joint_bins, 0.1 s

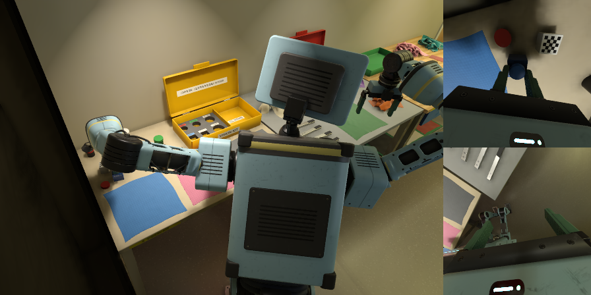R joints 37 130 32 108 139 -102 35, 359 -345 1111, 0 0 -100, 0 -100 0, 110. L joints 80 140 -74 109 118 -66 73, 157 662 860, 0 -1 -100, 97 26 0, 33. Torso joints 271. Base. Camera -641 172 1742, 74 5 -67, 10 -99 4

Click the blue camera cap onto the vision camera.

128 128 128 128 128 128 128 255 128 128 128 128 128 128 128 106 128 128 128 128
